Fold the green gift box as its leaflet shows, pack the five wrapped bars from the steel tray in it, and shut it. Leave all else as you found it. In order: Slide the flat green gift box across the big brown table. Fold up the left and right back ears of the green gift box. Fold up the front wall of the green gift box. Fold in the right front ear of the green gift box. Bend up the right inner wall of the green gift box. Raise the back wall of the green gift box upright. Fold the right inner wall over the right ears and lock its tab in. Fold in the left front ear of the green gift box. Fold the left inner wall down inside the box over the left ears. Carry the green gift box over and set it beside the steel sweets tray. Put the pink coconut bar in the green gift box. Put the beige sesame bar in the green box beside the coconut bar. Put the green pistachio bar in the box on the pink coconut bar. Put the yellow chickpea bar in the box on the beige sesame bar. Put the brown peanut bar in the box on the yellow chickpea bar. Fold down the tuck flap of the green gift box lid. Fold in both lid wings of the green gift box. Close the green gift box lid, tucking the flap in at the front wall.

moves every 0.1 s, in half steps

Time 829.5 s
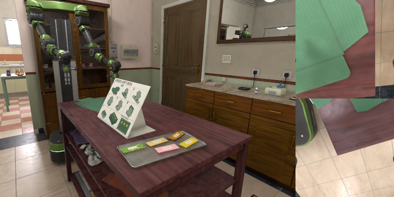C513 R327558648500600500537500407126t500425646i512574647m488574647e273476690 L419579710500600500463500593126t500575645i512426647m488426647e364493746

R496498502 L496498502
hold
hold
L498496501
hold
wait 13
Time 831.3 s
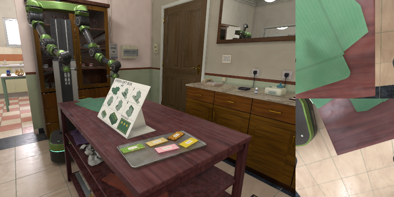C513 R327558648500600500537500407126t500425646i512574647m488574647e273476689 L419579710500600500463500593126t500575645i512426647m488426647e364493746

R496500500497498499500t500501500i500499500m500499500 L493496499499504498500t500499500i500501500m500501500
R497508488489484490500t500509500i500491500m500491500 L473486488493520490500t500491500i500509500m500509500
R496520476479468483500t500512500i500488500m500488500 L447474473488538481500t500488500i500512500m500512500
R490522472473454479500t500511500i500489500m500489500 L422462460486552478500t500489500i500511500m500511500
R481518476473448483500t500510499i500490499m500490499 L408452453489560479500t500489500i500511500m500511500
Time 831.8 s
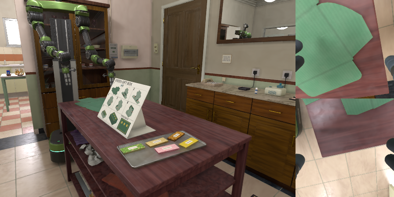C513 R327561644510599490553486417107t500437646i512561647m488561647e270481693 L411575705509599493485508598107t500563646i512438647m488438647e352499752

R472510481475444487500t500511500i500489500m500489500 L401448447493564483500t500489500i500511500m500511500
R469504485476442491500t500511500i500489500m500489500 L398448442498566486500t500489500i500511500m500511500
R467500488475442493500t500503500i500498500m500498500 L397448438501566487500t500498500i500501500m500501500
R465496489475442498500t500513500i500490500m500490500 L394446437502566488500t500488500i500509500m500509500
R460492493474442500500t500501500i500500499m500500499 L392444438502566488500t500499500i500500499m500500499
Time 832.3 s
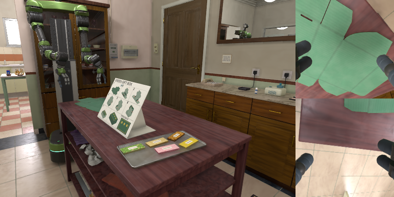C513 R320562640522595479581470450081t500451646i512549647m488549647e261491702 L389564692514598486534509594082t500550646i512450647m488450647e336505760

R455486498476442504500t500512500i500490500m500490500 L392444438499566487500t500488500i500510500m500510500
R449482503477442508500t500498500i500501500m500501500 L394446441498566486500t500501500i500501500m500501500
R443476503477442512500i500501500m500501500 L396448443496566486500
R435470506479442516500i500502500m500502500 L401450443494566485500
R428466510478444520500i500501500m500501500 L401450443492566486500
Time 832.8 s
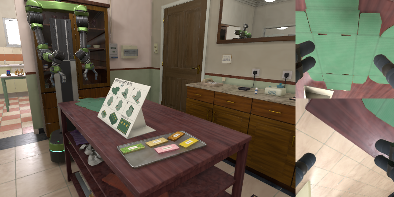C513 R309557640526593474596472495079t500451646i512548647m488548647e250500712 L367553679515596477575504566079t500549646i512453647m488453647e328506765

R421460515480446524500 L404450444492566486500
R414456518480448528500 L407452447494562487500
R408448518480450535500 L434466463496544491500
R406444519483454536500
R432458514488470527500 L489494496
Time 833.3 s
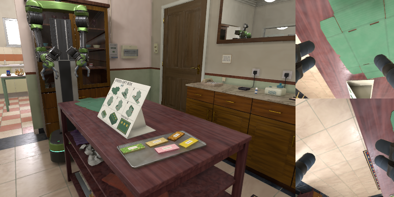C513 R290547644515594469594495534080t500451646i512548647m488548647e237505725 L352545670513594469593499537079t500549646i512453647m488453647e326506767

R465476509
R491492504498496505500
hold
hold
R499500503
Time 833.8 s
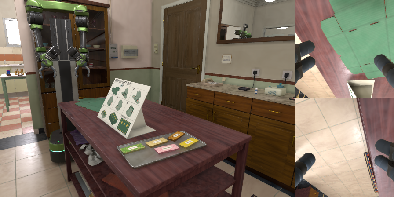C513 R287545644513594469593500537080t500451646i512548647m488548647e234506727 L352545670513594468593500537079t500549646i512453647m488453647e326506767

hold
hold
R497498503 L497498503
hold
R497500503
L499498503
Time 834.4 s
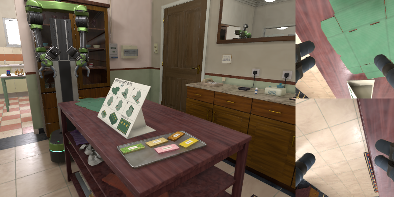C513 R287545645513594469593500537080t500451646i512548647m488548647e234506727 L352545670513594468593500537079t500549646i512453647m488453647e326507767

hold
R499498503
hold
B500499501
B501496503
B502492507
B503488511
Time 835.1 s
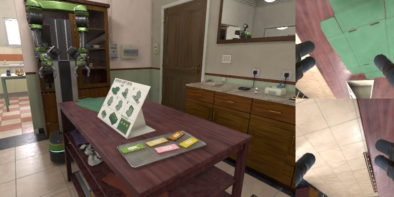C513 R287545644513594469593500538080t500451646i512548647m488548647e233506726 L352545671513594468593500538079t500549646i512453647m488453647e324507767

B503484515
B504479519
B506475523
B507471527
B508468530
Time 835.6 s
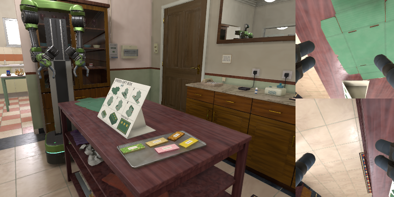C513 R287545639515594470589500545080t500451646i512548647m488548647e227506717 L350545671515594470589500545079t500549646i512453647m488453647e315507764

B509464533
B510460537
B510456540
B511453543
B512451546
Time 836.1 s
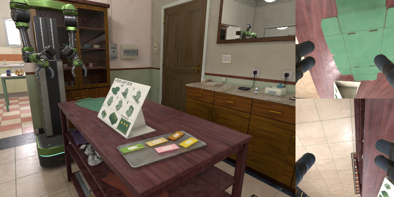C513 R289545630519594472582500557080t500451646i512548647m488548647e218506698 L346545670519594472582500557079t500549646i512453647m488453647e299507757

B514448549
B515444551
B515441554
B515439557
B516437559
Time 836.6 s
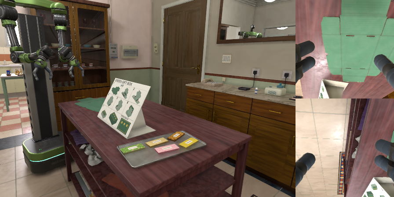C513 R293545617524594476570500572080t500451646i512548647m488548647e210506671 L342545667524594476570500572079t500549646i512453647m488453647e278507744

B518435560
B518434562
B518432563
B519430565
B520429566
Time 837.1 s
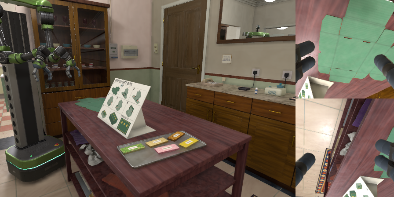C513 R300545604529594483551500586080t500451646i512548647m488548647e208506637 L336545664529594483551500586079t500549646i512453647m488453647e257507724

B520429567
B519428567
B519427568
B520427568
B520427568
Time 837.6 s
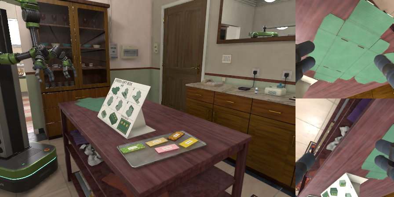C513 R312545591533594491528500596080t500451646i512548647m488548647e215506600 L332545659533594491528500596079t500549646i512453647m488453647e240507697

B520427567
B519428567
B519429566
B519430566
B519431564
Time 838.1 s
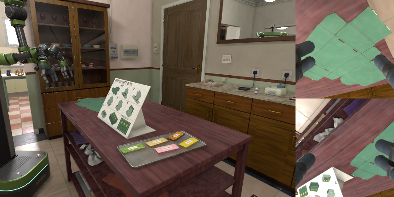C513 R325545583534594498506500600080t500451646i512548647m488548647e230506567 L329545653534594498506500600079t500549646i512453647m488453647e230507667

B518433563
B518434561
B517436560
B516438558
B515441555
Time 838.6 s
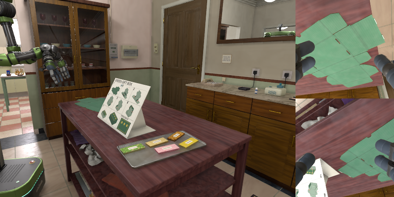C513 R341545578533594507481500598080t500451646i512548647m488548647e250506541 L328545646533594507481500598079t500549646i512453647m488453647e228507638

B515443552
B514445550
B513448548
B512452545
B511455542
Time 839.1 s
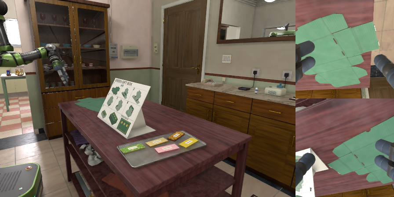C513 R352545576532594512465500594080t500451646i512548647m488548647e271506524 L328545642532594512465500594079t500549646i512453647m488453647e231507615

B510459539
B509462535
L496498502 B508466532
B507469528
B506473525
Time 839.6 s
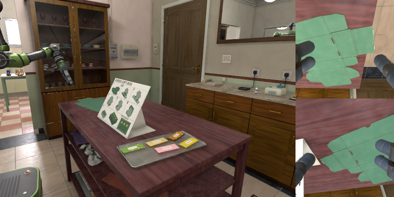C513 R362545577530594517452500587080t500451646i512548647m488548647e287506514 L328545638530594517452500587079t500549646i512453647m488453647e236507600

B505477521
B505481517
B504486513
B502490510
B501494506
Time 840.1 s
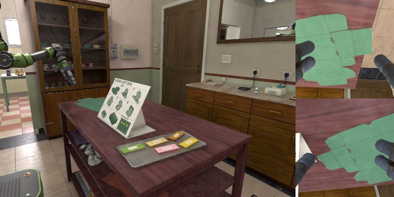C513 R366545577528594518446500584080t500451646i512548647m488548647e295506510 L329545637528594519446500584079t500549646i512453647m488453647e239507593

hold
hold
hold
hold
hold
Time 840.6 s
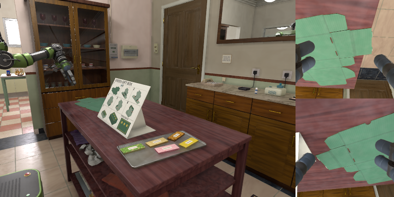C513 R366545578529594518446500584080t500451646i512548647m488548647e295506510 L328545637529594519446500584079t500549646i512453647m488453647e239507592

hold
R499500498 L499500498
R497508499e501510502 L497508499e502510499
R497522499e501524502 L497522499e502524499
R497540499e501540502 L497540499e502540499
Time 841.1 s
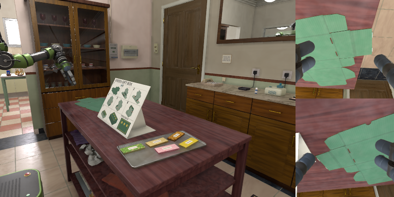C513 R366547578528594518446500584080t500451646i512548647m488548647e295507510 L328546637529594519446500584079t500549646i512453647m488453647e239508592

R499554498e500548500 L499554498e500548500
R499560498e500552500 L499560498e500552500
R499560498e500552500 L499560498e500552500
R497554499e500552500 L499554498e500552500
R497552499e501552502 L497550499e502552499
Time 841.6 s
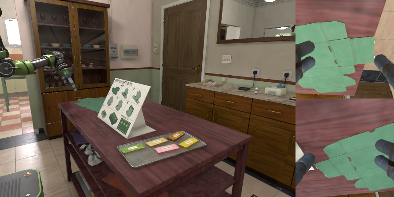C513 R366559578528594518446500584080t500451646i512548647m488548647e295518510 L329559637528594519446500584079t500549646i512453647m488453647e239519592

R497548499e501552502 L497548499e503552501
R499550498e501552502 L497550499e503552501
R499550498e501552502 L499552498e503552501
R499550498e501552502 L499550498e503552501
R497548499e501552502 L499548498e503552501
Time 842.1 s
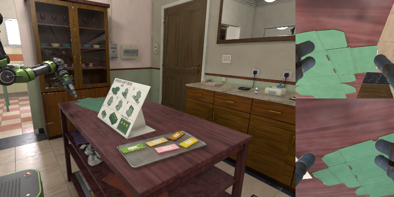C513 R366570578528594518446500584080t500451646i512548647m488548647e295529510 L328570637528594519446500584079t500549646i512453647m488453647e239530592

R497544499e501552502 L499544498e503552501
R497536499e502550504 L497536499e504550500
R499522498e502534504 L497522499e503534501
hold
hold
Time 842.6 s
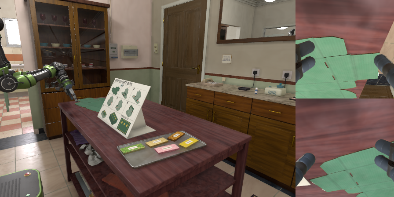C513 R366577578528594519446500584080t500451646i512548647m488548647e295538510 L328577637529594519446500584079t500549646i512453647m488453647e239539592

hold
R532508530506490504500 L538508507490496498500
R566516561515480509500 L579516516481492495500
R594522586518474512500 L613520523472488495500
R601524591521472513500 L622524525470486496500
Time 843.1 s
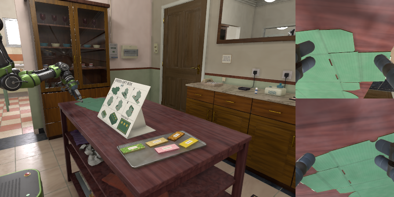C513 R375579586523594526439493579080t500451646i512548647m488548647e301537516 L339579638530595511443508582079t500549646i512453647m488453647e250537596

R602524593521472513500 L620522526470486496500
R599522592523470512500 L617520523471486493500
R598520590523472512500 L614518522471486493500
R598520590523472512500 L614520522471486493500
R597524587523472512500 L608524523473488492500
